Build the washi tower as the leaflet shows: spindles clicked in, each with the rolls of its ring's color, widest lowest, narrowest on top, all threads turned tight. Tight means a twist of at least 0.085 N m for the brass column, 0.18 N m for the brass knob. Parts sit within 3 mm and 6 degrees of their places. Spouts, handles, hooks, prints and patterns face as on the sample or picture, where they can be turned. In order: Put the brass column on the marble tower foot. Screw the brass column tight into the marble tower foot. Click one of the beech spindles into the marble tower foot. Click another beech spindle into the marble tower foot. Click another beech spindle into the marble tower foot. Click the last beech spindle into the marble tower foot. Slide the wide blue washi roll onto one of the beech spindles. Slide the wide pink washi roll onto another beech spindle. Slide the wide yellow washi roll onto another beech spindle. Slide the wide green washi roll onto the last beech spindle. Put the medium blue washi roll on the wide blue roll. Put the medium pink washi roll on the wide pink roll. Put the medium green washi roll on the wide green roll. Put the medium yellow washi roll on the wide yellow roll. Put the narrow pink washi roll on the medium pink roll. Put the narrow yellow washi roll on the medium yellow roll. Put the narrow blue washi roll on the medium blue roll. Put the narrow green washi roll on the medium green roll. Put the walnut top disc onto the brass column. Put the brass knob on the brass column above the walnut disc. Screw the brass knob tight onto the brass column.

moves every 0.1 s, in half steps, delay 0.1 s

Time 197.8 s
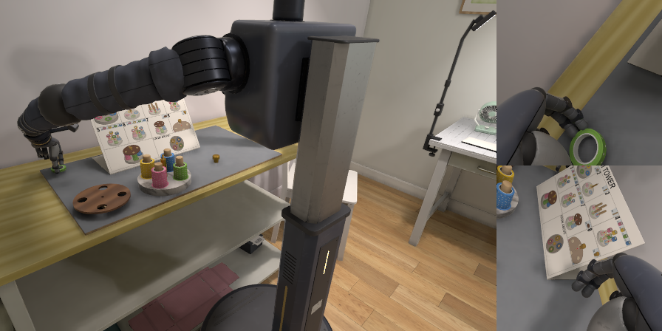C527 R490575563500600500401500485054t515512625i524581625m507582626r490540566l478540559e590543561 L337626491500600500538501408041t515482624i523426626m506427625r490460561l479461555e397548414

L572450456500532500500e496460408
L582454455501536498500t501492499i500504499r500499498l500499499e504464411
L589460456501538498500e509470418
L594464459500538500500e510470426
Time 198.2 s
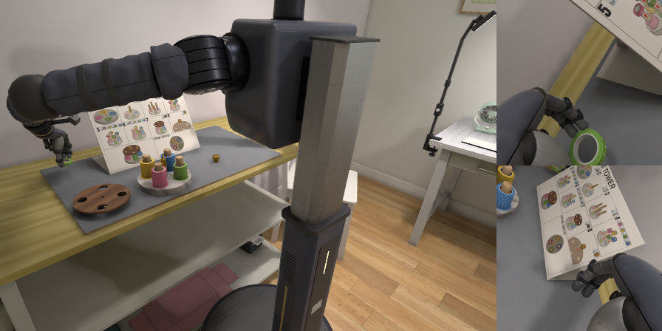C527 R490574563500600500401500485054t515512625i524581625m507582626r490540566l478540559e590543561 L352616482499600501515501401041t515483624i524426625m506427625r490459558l479460553e397540395

L597466466498538499500r499499499l500499499
L599466470499538497500
L601468473499538497500
L602474476499538497500
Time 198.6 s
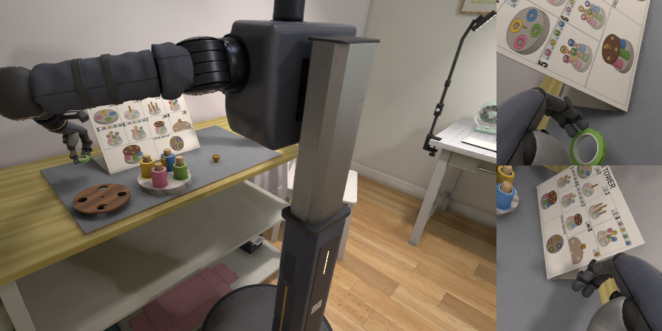C527 R490575563500600500401500485054t515512625i524581625m507582626r490540566l478540559e590543561 L373608475499600501487500401041t515483624i524427625m506427625r490458557l478459552e400535382

L603476482501538498500
L604476487500538500500
L606478493498538499500
L605480497499538497500
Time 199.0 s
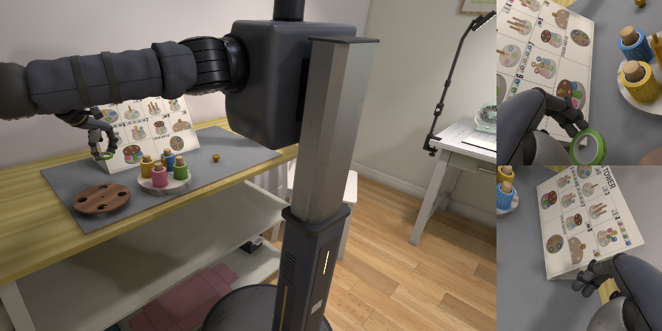C527 R490575563500600500401500485054t515512625i524581625m507582626r490540566l478540559e590543561 L395603471499600501461500408041t515483624i524427625m506427625r490458557l478459552e403533377

L605484502499538497500
L606486504498536499500
L604488511500536500500
L604490515500538500500e484508537
